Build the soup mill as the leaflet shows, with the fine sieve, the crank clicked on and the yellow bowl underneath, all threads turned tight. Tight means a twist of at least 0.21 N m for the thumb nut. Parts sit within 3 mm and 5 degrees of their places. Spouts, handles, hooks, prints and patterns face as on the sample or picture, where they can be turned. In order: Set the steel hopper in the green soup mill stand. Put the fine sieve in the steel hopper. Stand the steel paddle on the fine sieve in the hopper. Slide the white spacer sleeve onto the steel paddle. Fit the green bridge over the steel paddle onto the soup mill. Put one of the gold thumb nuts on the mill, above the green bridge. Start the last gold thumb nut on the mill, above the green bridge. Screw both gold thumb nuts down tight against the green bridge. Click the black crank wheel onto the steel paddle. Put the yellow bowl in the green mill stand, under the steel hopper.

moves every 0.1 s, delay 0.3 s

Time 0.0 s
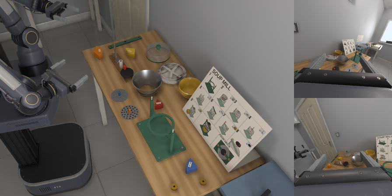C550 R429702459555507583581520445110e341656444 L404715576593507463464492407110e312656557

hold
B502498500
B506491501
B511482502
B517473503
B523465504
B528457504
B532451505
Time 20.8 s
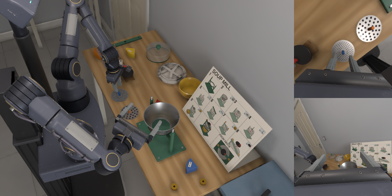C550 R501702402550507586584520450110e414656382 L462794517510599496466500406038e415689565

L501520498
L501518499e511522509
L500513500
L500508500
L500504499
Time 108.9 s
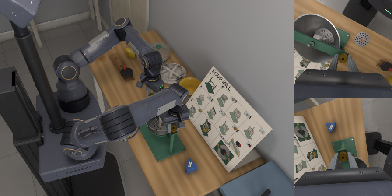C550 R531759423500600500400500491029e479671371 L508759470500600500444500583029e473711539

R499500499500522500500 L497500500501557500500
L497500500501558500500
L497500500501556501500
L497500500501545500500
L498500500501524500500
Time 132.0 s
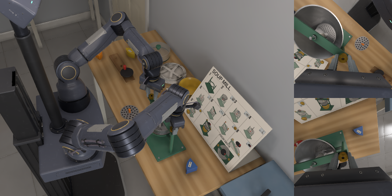C550 R531760423500600500503500400029e485680363 L508760470500600500428500569029e470704539

R499499499500558499500 L497500499500557500500e506514500
R499499499500559500500e496493508 L497500499501558501500
R498499499500559500500 L497500500501558501500
R498499499500558499500 L497500500501557500500
R498499500500558500500 L497500500501546500500
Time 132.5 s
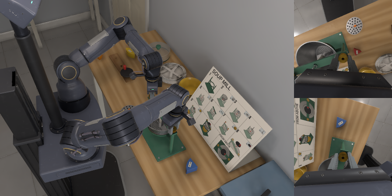C550 R531760423500600500415500447029e481674368 L508760470501600500520500598029e473712539

R499499500500558500500 L497500500501524500500
R499499500500547500500
R499499500500525500500
hold
hold
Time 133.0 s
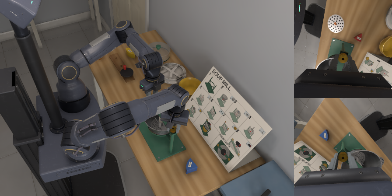C550 R530761423500600500410500544029e478670373 L508760470500600500579500561029e474715539

hold
R499499500500499500510 L498500501501500500510
R499499500500499500509 L498500501501500500509
hold
hold
hold
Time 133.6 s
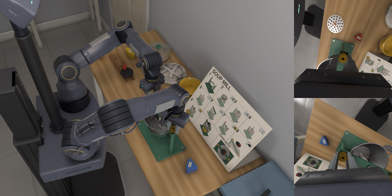C550 R530761423500600500416500554029e478670373 L508760470500600500580500560029e474715539

L498499500
R499499500500488500500 L498499500500488500500e501501499
R499499500500467500500e505506493 L499499500500466500500
R499500500500451500500 L499500500500450500500
R499500500500444500500 L499499500500444500500
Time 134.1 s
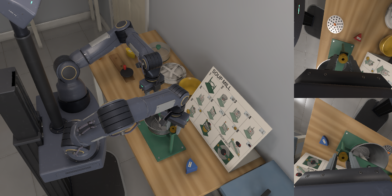C550 R531760422500600500413500549038e478670373 L508760470500600500576500565038e474714539

R499499500500443499500 L498499499499443499500e496489500
R499499500500442499500 L499499500500442499500
R499499500500443500500e508512490 L499500500500443500500
R499500501499442500500 L499499500500442500500
R500500501500443500500 L499500500499443500500
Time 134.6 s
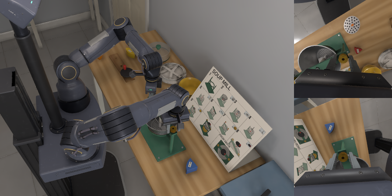C550 R531760422500600500409500459038e481673368 L508760470500600500493500600038e472709539

R499499501500444500500 L499499501499444499500e495488499
R499499500500443500500 L499499501500443500500
R499499500500444500500e509514490 L499499500500444500500
R499500500500443500500 L499499500500442500500
R499499501500444499500 L498499500500443499500
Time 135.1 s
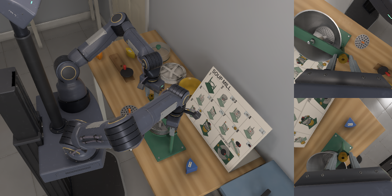C550 R531760423500600500486500401038e484679364 L508760470500600500412500547038e469702538

R498499501500442499500 L499499500500442499500e494487496
R498499501500443500500 L498499500500443500500
R499500500500444500500e511518492 L499500501499444500500
R499500500500443500500 L499499500500443499500
R498500500500443500500 L499499500500443499500
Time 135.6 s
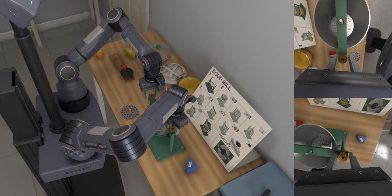C550 R531760423500600500576500435038e488686359 L508760470500600500413500450038e466694536

R498499501499442500500 L499499500500442500500
R498499501499442500500e509519495 L499500501499443500500e494489493
R499499501500443500500 L499500501500444500500
R499500500500443500500 L498499500500443500500
R498499500500444500500 L499498500500443499500
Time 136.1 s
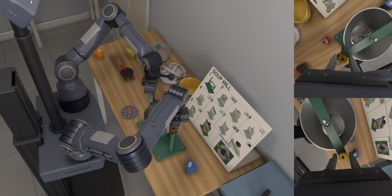C550 R531760423500600500595500530038e492694355 L508760470500600500496500400038e462686532

R498500500500444500500e508518496 L499499500500444499500
R499499500500443500500 L499500500500443500500
R499500500499455500500 L499499500500455500500e497493493
R498499500499476500500 L499499501500476500500
R498499500500493500500 L498499501500493500500
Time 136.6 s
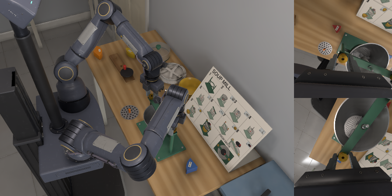C550 R530761423500600500526500596038e496703352 L508760470500600500582500443038e459679526

hold
hold
R499499501500500500462 L499500501500500500462
hold
hold
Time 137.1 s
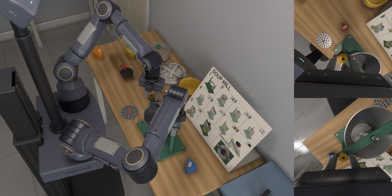C550 R530760422500600500505500600038e496705352 L508760470500600500592500462038e458678526

L499499500
hold
hold
R499499500500512499500 L498499500500512500500
R499499500500533500500e498493502 L498499500500534500500
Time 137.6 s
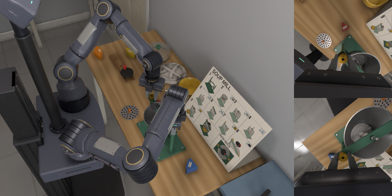C550 R530760423500600500505500600029e496705352 L508760470500600500593500462029e458678526

R499499500500550500500 L498499500500550500500
R499499500500556500500 L498499500500556500500
R499499500500557500500e494484505 L498499500500558500500
R499499500500556500500 L499499500500557500500
R499499500500556500500 L499499500500556500500
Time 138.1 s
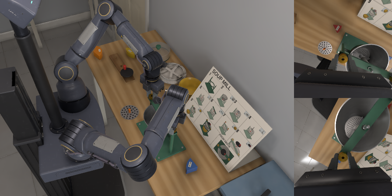C550 R530760423500600500560500580029e494700353 L508760470500600500555500417029e460682529

R499499500500556500500e495486507 L499499500500556500500
R499499500500556500500 L499499500500556500500
R499499500500558500500 L499499500500557500500e509518508
R499499500500557500500 L499499499500556500500
R499499500500556500500 L499499499500556500500
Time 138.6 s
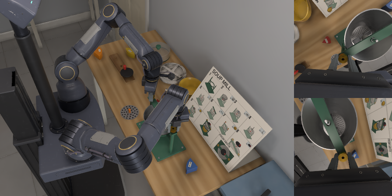C550 R531761423500600500600500494029e491692356 L508760470500600500460500408029e464689534

R499499499500557500500 L498499499500558500500
R499499499500557500500e495489508 L498499499500557500500e508518505
R499499499500557500500 L498499499500557500500
R499499499500556500500 L498499499500557500500
R499499499500555500500 L498499499500556500500
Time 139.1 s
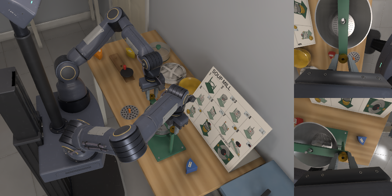C550 R531761423500600500549500413029e487684360 L508760470500600500401500484029e467697537

R499499499500557500500 L498499499500557500500e507516503
R499499499500557500500 L498499499500557500500
R499499499500557500500 L498499499500557500500
R499499499500556500500e496493508 L498499499500557500500e506515501
R499499499500556500500 L498499499500557500500
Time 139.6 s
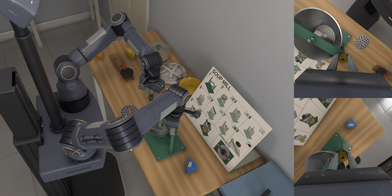C550 R531761423500600500454500411029e483677365 L508760470500600500433500574029e471705539

R499499499500556499500 L498499500500557500500
R499499499500557499500 L498499500500557500500e505513500
R498499500500546500500 L498499500500547500500
R499499501501525500500 L499499500500525500500
hold
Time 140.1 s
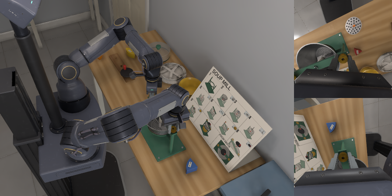C550 R531761422500600500402500480029e481673369 L508760470500600500515500599030e472710539

R499499500
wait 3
L499499499
hold
hold
R499499500500501500514 L499499498500502500540
L499499498500501500540
L499499498500501499540
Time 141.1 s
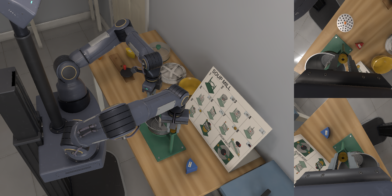C550 R531761422500600500401500510028e480672370 L508760470500600500544500590028e473712539

L499500500500501499540
L499500501500501500540
L499500501500500500540
L499499500500500500500
hold
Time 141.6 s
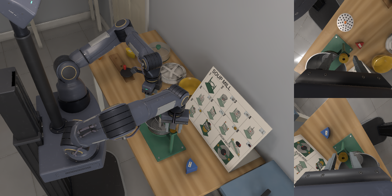C550 R531761422500600500401500511042e480672370 L508760470500600500545500589073e473712539

hold
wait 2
R499497500 L499498500
R499493500 L498495501
R498486500 L498490501
R498479497498498500500 L497484503500499500500
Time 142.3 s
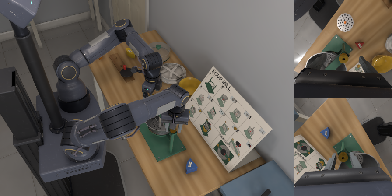C550 R531760422500600500401500511042e480672371 L508760470500600500545500589106e473712539

R498473493497496500500 L494478507500498500500
R496472486495493500500 L490478515500495500500e484479510
R494473477493489500500 L485482525500493500500e476478518
R492476467491486499500 L481490534500491500500
R490480459489484499500 L478499542500490500500
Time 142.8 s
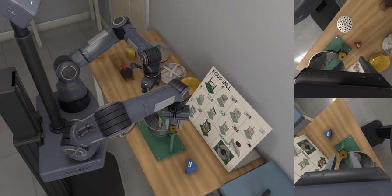C550 R530752420500600498400500508042e476669371 L507753472500600500544500590106e472709540

R489484454488483499500 L477508547500490500500
R488487449488483498500 L477516550500491500500
R488489447489483497500 L478521549500492500500e460511534
R487491445489483497500 L480524549500492500500e460515531
R487493444489483496500 L481525548500493500500e458515528
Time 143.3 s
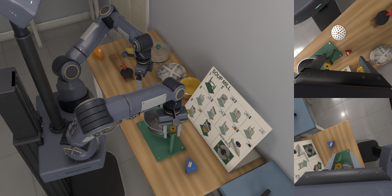C550 R525741398505598479402500478042e459662368 L496753494501600500527500596106e451703558

R487494443489483495500 L481526548501493501500e458514524
R487494445490483495500 L480526547501493500500e456514521
R488494445490483494500 L480527548500493500500e455516518
R489495450491484494500 L481526547500493500500e455515515
R490495454491484494500 L481527548500493500500e457516511
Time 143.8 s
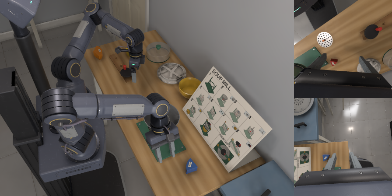C550 R519737370521591465414500450042e435656374 L486766519500600500514500599106e429711572

R492495462492486494500 L481526547501494500500e458521510
R494496472494489495500 L482524545501494500500e462521507
R496497482497493497500 L483520540501494500500e467517504
R498498490498496498500 L486517534500495500500
R499499495 L489513526500496500500
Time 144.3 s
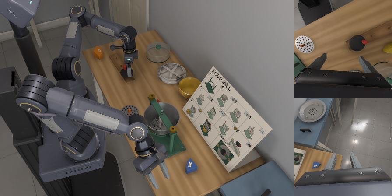C550 R514735349539583461429500430042e421654383 L477780543500600500503500600106e408720579

R499500498 L492508517
L495504510501498500500
L497502505
hold
L499499500
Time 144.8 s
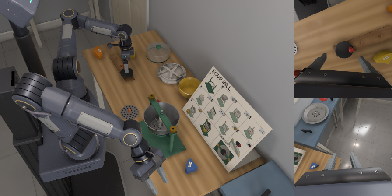C550 R514735346542582461432500427042e420654383 L472786556500600500496500600106e398724579

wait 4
R499500498 L500500499
hold
hold
R500500499
hold
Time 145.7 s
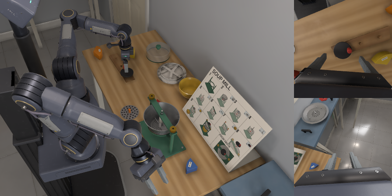C550 R514735346542582461432500427042e420654383 L472787556500600500496500600106e398724579

hold
R499500499 L499500499
L499503499
L499509499
L499515499500499500500
L499521498e500516502
L499525498
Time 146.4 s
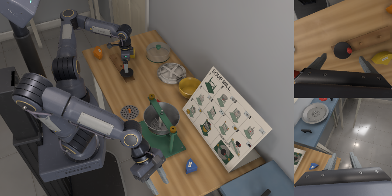C550 R514735346542582461431500427042e420654383 L472787556500600500496500600106e398724579

L499525499
L500521500
L499516500
L500510500
L499505500
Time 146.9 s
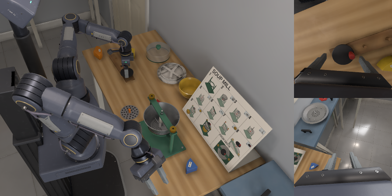C550 R514735346542582461432500427042e420654383 L472799556500600500495500600106e398732580

L499502499
hold
hold
hold
L500499500500500500460
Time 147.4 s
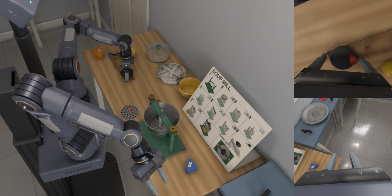C550 R514735346542582461431500427042e420654383 L472804556500600500495500600106e398733580

L500499500500500500460
L500499499500500500460
L499499499500500500460
L499499499500500500460
L499500500500500500490
L499499500500500500490
